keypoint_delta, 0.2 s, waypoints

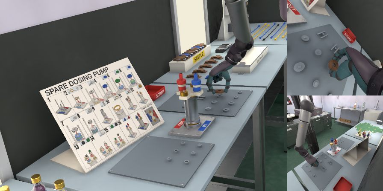R 270 529 1486, 0 100 4, -97 0 25, 36, tips 15 21 124, 24 72 125, 6 73 125, -10 41 58, -21 40 52. Base. Camera 1369, -4 32 95, 99 13 0

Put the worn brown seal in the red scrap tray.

R494451505483500501513499495t501511498i499495499m500494498r500500500l500501499 B500500500
